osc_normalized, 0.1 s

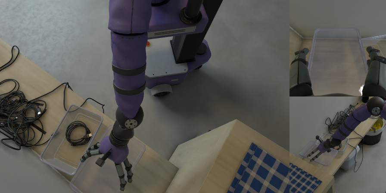R 344 658 136, 46 51 -73, 75 -67 0, 126, tips 18 -81 143, 18 81 143, -18 87 139, -18 -89 138. Camera 214 654 787, -7 -34 -94, -99 17 1

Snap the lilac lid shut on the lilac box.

[0.106, -0.097, -0.002, -0.001, 0.006, 0.024, -1.00, 0.000, 0.000, 0.000, 0.000, 0.000, 0.000, 0.000, -0.007, -0.001, 0.000, 0.007, 0.000]
